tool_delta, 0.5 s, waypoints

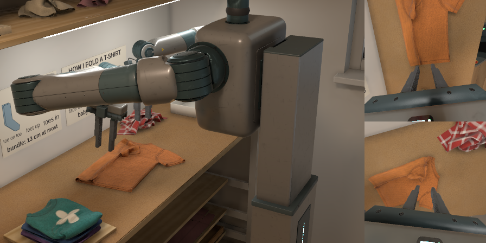R -158 740 1892, -5 100 -4, 75 7 66, 39. L -270 744 1631, -12 99 5, 92 13 -36, 39. Base. Camera 892, 0 37 93, 100 1 0

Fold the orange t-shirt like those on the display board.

R436517507495504434500 L495545509500499500500 B500500500
